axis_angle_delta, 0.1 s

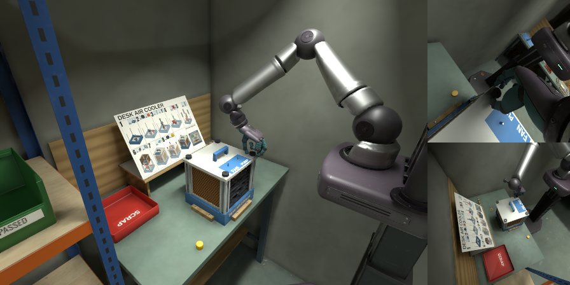R 450 -15 254, 0 0 -100, -91 -41 0, 35, tips 15 22 124, 24 72 125, 6 72 125, -10 40 66, -22 39 59. Base. Camera 47 757 735, 56 -70 -46, -78 -63 1

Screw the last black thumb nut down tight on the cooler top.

position: 0.0 0.0 -0.1; rotation: 0.07 -0.31 -0.95 0.1; gripper: 2.7; thumb: 0.0 0.4 0.0; index: 0.0 -0.4 0.0; middle: 0.0 -0.5 0.0; ring: 0.0 0.0 -0.1; little: 0.1 0.0 0.0
